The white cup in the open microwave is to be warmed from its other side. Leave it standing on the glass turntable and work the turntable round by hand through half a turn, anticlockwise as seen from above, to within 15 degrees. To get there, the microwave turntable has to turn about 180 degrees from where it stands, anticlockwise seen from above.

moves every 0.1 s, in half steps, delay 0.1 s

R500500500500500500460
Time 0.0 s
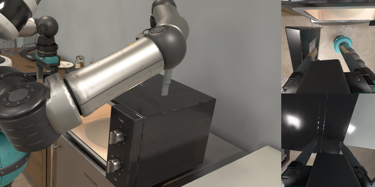C521 R519584481500600500569500428080e516536415 L430610509499600500570500428080e364561510

R486498497502500499460
R464494493504498495460
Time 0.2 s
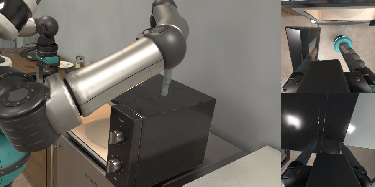C521 R519584481500600500569500428075e516536415 L430610509499600500570500428080e364561510

R439490489509498492460
R418488486513498486460
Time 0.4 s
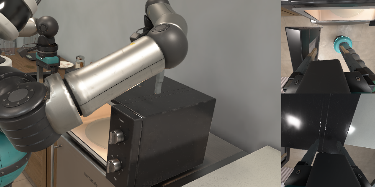C521 R514583480503600502570500428057e516535413 L430610509499600500570500428080e364561510

R406494487514496485460
R401502490516496484460
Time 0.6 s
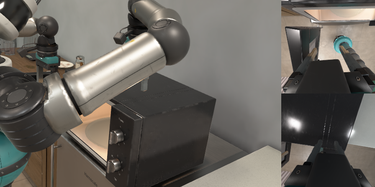C521 R504582479508599507570499429039e516532410 L430610509499600500570500428080e364561510

R405512495517494483466
R408522500519494482500e473472514
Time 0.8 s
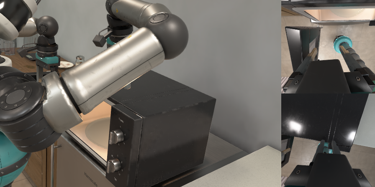C521 R494583478514598514572499430021e515529409 L430610509499600500570500428080e364561510

R415536507520494484500e467476525
R424548516522492482500
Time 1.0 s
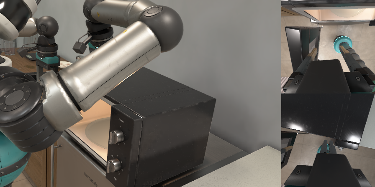C521 R484585478521595522573499432003e512526411 L430610509499600500570500428080e364561510

R435558523522490482500
R449568528522490482500
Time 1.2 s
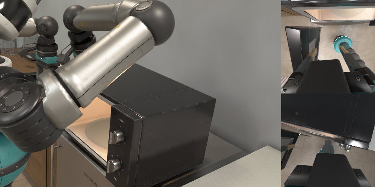C521 R476591480527592530576500435000e508524415 L430610509499600500570500428080e364561510

R461576534522490482500
R471582539523488484500
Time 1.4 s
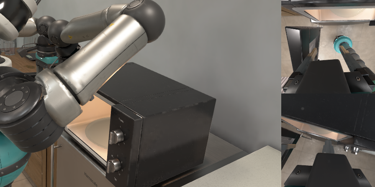C521 R471599483532587539578499437000e504524421 L430610509499600500570500428080e364561510

R482584544521486485500
R490584548521484488500
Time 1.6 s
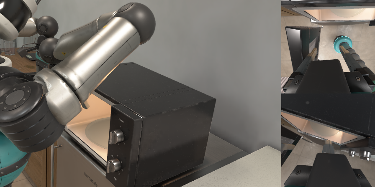C521 R468608488535581547581500441000e500527428 L430610509499600500570500428080e364561510

R495580557519482489500
R500580560518482490500
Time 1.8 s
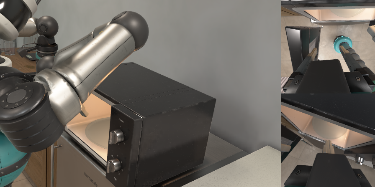C521 R467617493535576555584500446000e497533434 L430610509499600500570500428080e364561510

R503574568516480491500
R503568575514478493500
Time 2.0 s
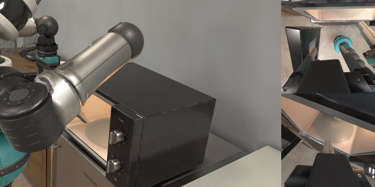C521 R467626500534571561588500452000e495540439 L430610509499600500570500428080e364561510

R503560583511478495500e507576517
R501550589511476498500e516588509
